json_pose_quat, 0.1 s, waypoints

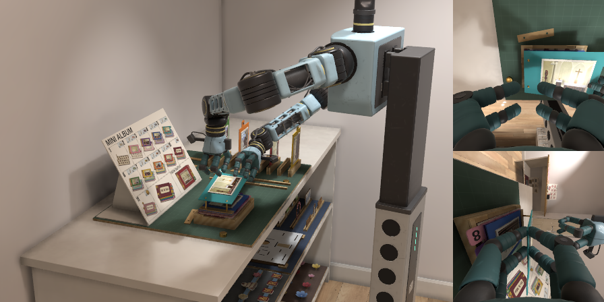R 372 183 942, -14 95 -28, -4 28 96, 0, tips 19 -6 130, 19 5 130, -19 5 130, -19 -6 130. L 379 331 990, 0 0 -100, 15 -99 0, 21, tips 19 19 109, 19 -18 108, -19 -18 109, -19 19 109. Base. Camera -546 1863 1669, 48 -82 -32, -87 -50 0
{"right": {"position": [0.372, 0.183, 0.942], "rotation": [0.045, 0.059, -0.799, -0.596], "gripper": 0.000, "thumb": [0.019, -0.006, 0.130], "index": [0.019, 0.005, 0.130], "middle": [-0.019, 0.005, 0.130], "ring": [-0.019, -0.006, 0.130]}, "left": {"position": [0.379, 0.331, 0.990], "rotation": [0.000, -0.997, -0.077, 0.000], "gripper": 0.021, "thumb": [0.019, 0.019, 0.109], "index": [0.019, -0.018, 0.108], "middle": [-0.019, -0.018, 0.109], "ring": [-0.019, 0.019, 0.109]}, "base": [0.000, 0.000, 0.000]}

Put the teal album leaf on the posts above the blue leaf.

{"right": {"position": [0.370, 0.184, 0.942], "rotation": [0.044, 0.058, -0.798, -0.598], "thumb": [0.019, 0.015, 0.118], "index": [0.019, -0.028, 0.104], "middle": [-0.019, -0.031, 0.100], "ring": [-0.019, 0.031, 0.097]}, "left": {"position": [0.380, 0.331, 0.989], "rotation": [0.001, -0.997, -0.075, 0.004], "gripper": 0.020}, "base": [0.000, 0.000, 0.001]}
